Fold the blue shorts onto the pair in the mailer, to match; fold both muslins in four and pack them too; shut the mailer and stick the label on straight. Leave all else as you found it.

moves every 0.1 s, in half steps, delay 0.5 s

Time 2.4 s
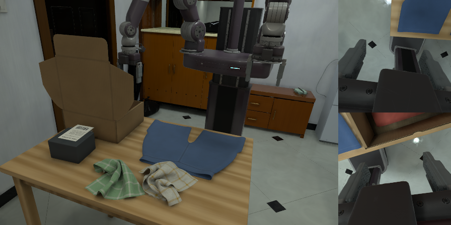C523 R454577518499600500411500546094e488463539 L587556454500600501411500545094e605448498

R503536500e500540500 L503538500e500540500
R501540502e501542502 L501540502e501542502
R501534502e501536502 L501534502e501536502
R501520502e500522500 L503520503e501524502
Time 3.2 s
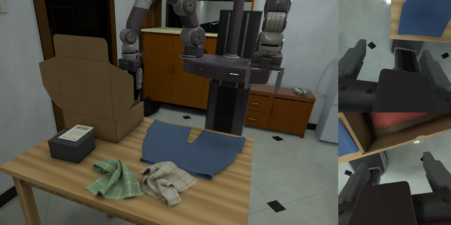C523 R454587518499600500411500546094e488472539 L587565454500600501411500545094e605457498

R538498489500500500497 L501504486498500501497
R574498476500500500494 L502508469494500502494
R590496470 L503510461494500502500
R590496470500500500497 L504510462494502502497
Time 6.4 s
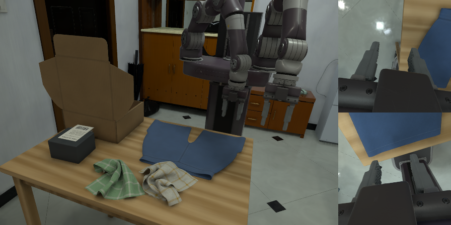C523 R575602473499600500412499547052e558488509 L584579410489597478411500546052e602475471

hold
hold
L500496503
hold
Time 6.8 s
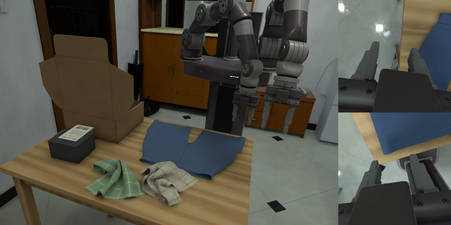C523 R581605471500600500412500547052e562491507 L584580408488597477411500546052e602476470

hold
R500496503
hold
L500498503
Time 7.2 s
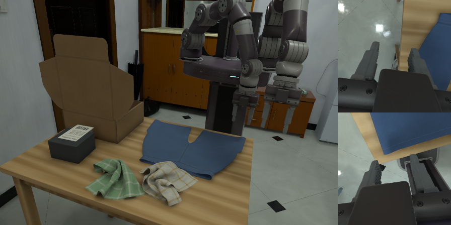C523 R581605471500600500412500547052e562491508 L584580408488597477411500546052e602475470

R497514500
R494538500
R493556498
R492562497500500500500
R493552498
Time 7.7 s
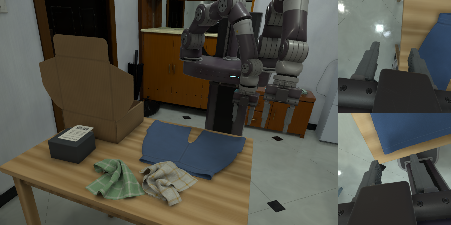C523 R581604471500600500412500547052e562491508 L584580409488597477411500546052e602475470

R496532501
R500520503
R500516503
R500510503
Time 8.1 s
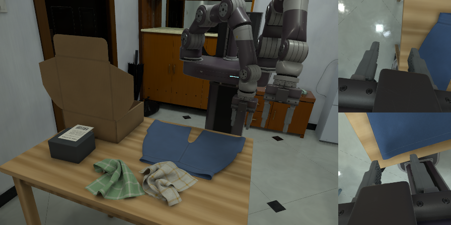C523 R581612470500600500412500547052e562497505 L584580409488597477411500546052e602475470

R498504501
hold
hold
R500498503
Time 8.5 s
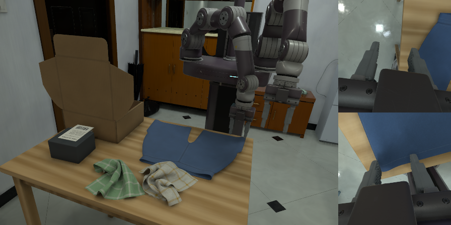C523 R580621470500600500412500547052e563504502 L584580409488597477411500546052e602475470

hold
hold
R500498503
hold
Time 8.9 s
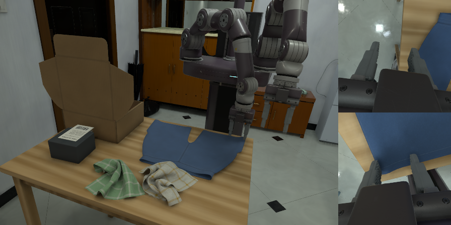C523 R580622470500600500412500547052e563505502 L584580409488597477411500546052e602475470

hold
R500502503
R500504503
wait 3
R498500501
R498504501
hold
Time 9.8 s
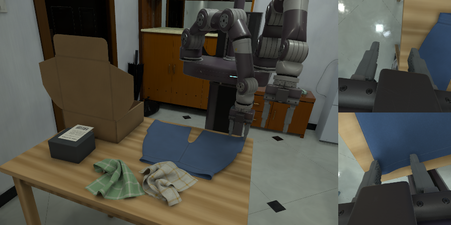C523 R580623470500600500412500547052e563505502 L584580409488597477411500546052e602475470

hold
hold
R498502504
R498504504
R500502503
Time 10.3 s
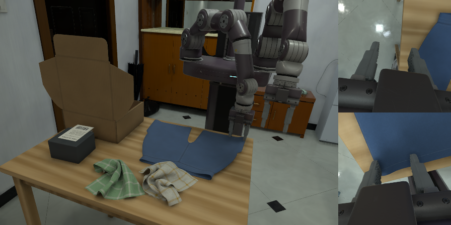C523 R580623470500600500412500547052e563506501 L584580409488597477411500546052e602475470

hold
hold
hold
R500502503
R500504503
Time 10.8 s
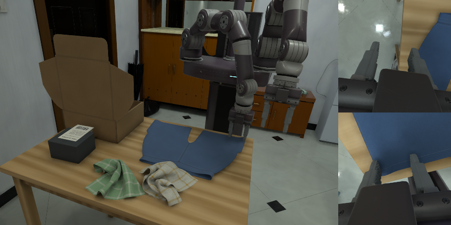C523 R580624470500600500412500547052e564507501 L584580409488597477411500546052e602475470

hold
hold
R498498501
hold
hold
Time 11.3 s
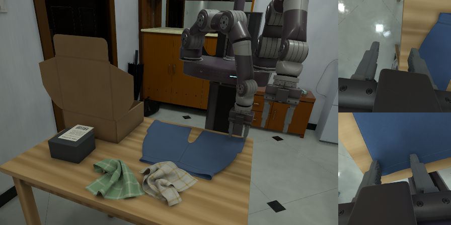C523 R580625470500600500412500547052e564507501 L584580409488597477411500546052e602475470

hold
R500502503
R500504503
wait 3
R498502501
R498504501
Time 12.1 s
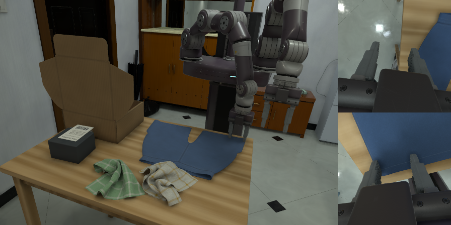C523 R580625470500600500412500547052e564508501 L584580409488597477411500546052e602475470

hold
hold
R495502504500500500490
R492502507500500500490
R491502508500500500490
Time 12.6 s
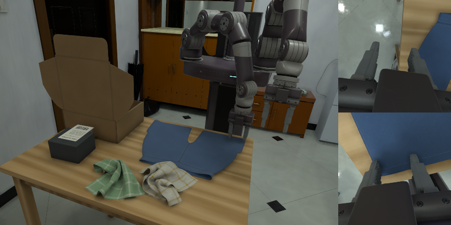C523 R580626470500600500412500547052e564508501 L584580409488597477411500546052e602475470

R491502508500500500490
R489502509500500500490
R489502509500500500490
R489502509500500500490
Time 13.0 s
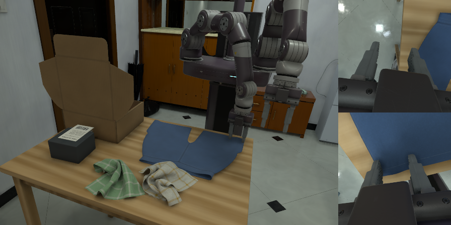C523 R579626470500600500412500547042e563508501 L584580409488597477411500546052e602475470

R489502509500500500490
R488502508500500500492
R488502508500500500494
R491502508500500500495
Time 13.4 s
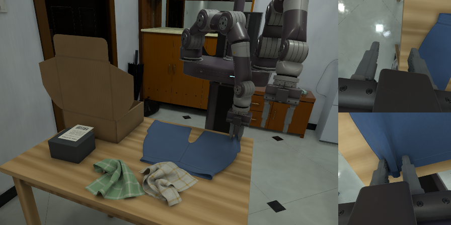C523 R578626471500600500412500547022e563508501 L584580409488597477411500546052e602475470

R491502508501500502495
hold
hold
R497502505
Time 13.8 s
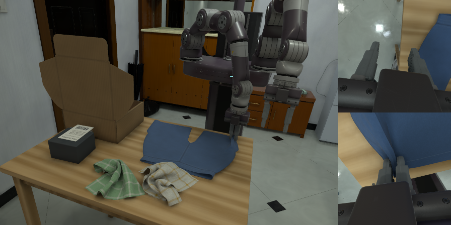C523 R576626472500600500411500546009e561507501 L584580409488597477411500546052e602475470

R497500505
R490488506500500500490
R484474509
R481466508
R482466507
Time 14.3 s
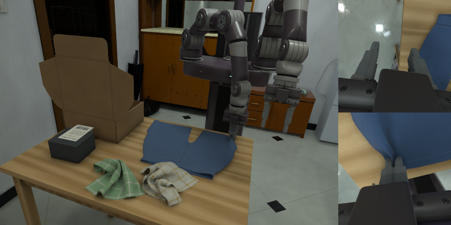C523 R575626472500600500411500547004e561506501 L584580409488597477411500546052e602475470

R482466507
R482468507
R488478505
hold
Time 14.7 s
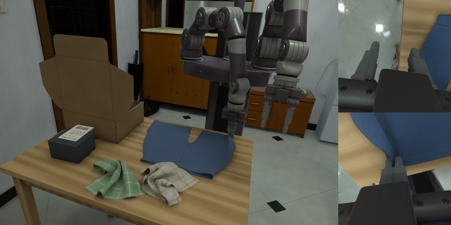C523 R572622473500600500411500546004e559502502 L584580409488597477411500546052e602475470

hold
hold
hold
R484486506 L477516504502500499500
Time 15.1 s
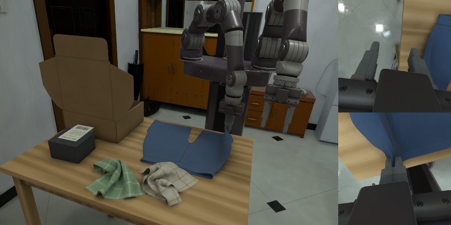C523 R569616474500600500411500546004e556496504 L584580409488597477411500546052e602475470

R468474512 L456534504503500497500
R459468514 L446540504503500497500
R461468513 L446540504503500497500
R462468514 L449540505504500499500
R464470513 L449540505504502499500
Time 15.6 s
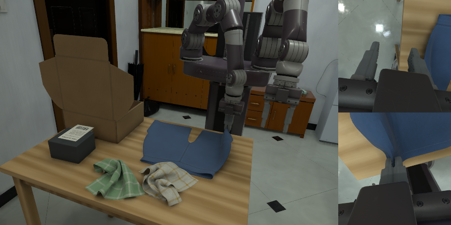C523 R568615475500600500411500546004e556495504 L582581409488597478411500546052e601476469

R478482508 L446538504
R491494505 L441536505502500499500
L443534507503500500500
L443536507503500500500
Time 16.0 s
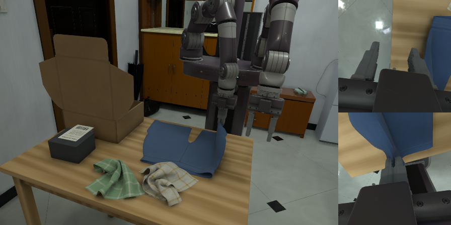C523 R559608477500600500411500547004e550488507 L571590409490598481411500546052e593484465

L444536506502500499500
L444534506502500499500
L444532506503500500500
L443534507503500500500
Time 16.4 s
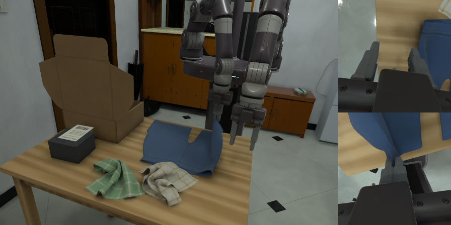C523 R556606478500600500411500547004e548486507 L561598409492598483411500546052e587490463

L444536506503500500500
L447532506502500499500
L467520505
hold
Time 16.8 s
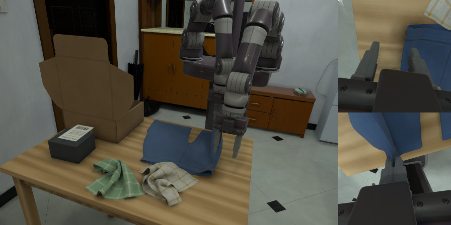C523 R556606478500600500411500546004e548486508 L547607410493599486411500546052e577501461

hold
L500496503
hold
hold
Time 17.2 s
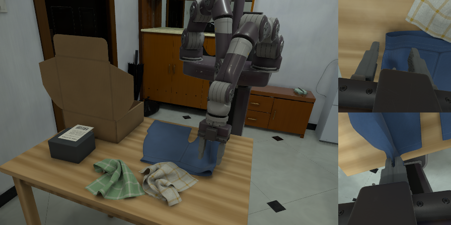C523 R556606478500600500411500546004e548486508 L537613411494599488411501546052e571510461

L495526504
L494550508
L494544508
L498522504
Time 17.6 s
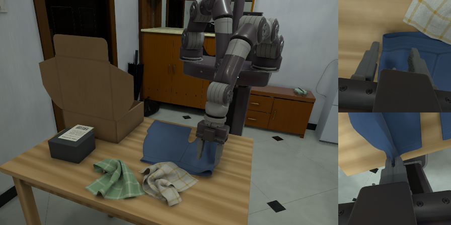C523 R556606478500600500411500546004e548486508 L537614411494599487411500546052e570511461

L500512503
L501510502
L500504503
L500500503
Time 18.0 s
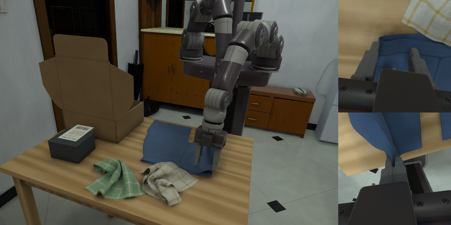C523 R556606478500600500411500546004e548486507 L536621412494599488411500546052e569517461

hold
hold
L500502500
L500504500
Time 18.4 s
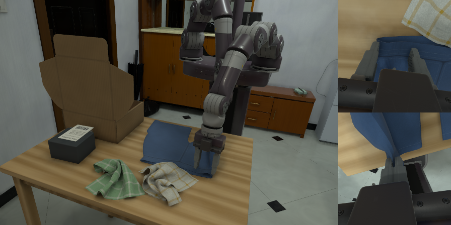C523 R556606478500600500411500546004e548486508 L536623412494599487411500546052e569519460

hold
L500500503
hold
hold
hold
